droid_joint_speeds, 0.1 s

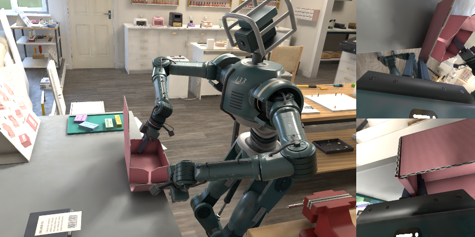R joints 91 30 -114 111 50 -69 -83, 483 -97 28, 49 -2 -87, 3 100 0, 10. L joints 77 69 -95 97 126 -59 10, 432 251 53, -1 -67 -74, 0 -74 67, 12. Torso joints 392. Base. Camera 684 1080 688, -28 -88 -39, -96 28 5

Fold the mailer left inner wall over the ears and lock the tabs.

[-0.01, -0.01, -0.01, 0.00, -0.02, 0.00, 0.02, 0.92, 0.33, -0.26, -0.08, -0.02, -0.01, -0.03, 0.34, 0.69, 0.006, 0.000, 0.000, 0.00]
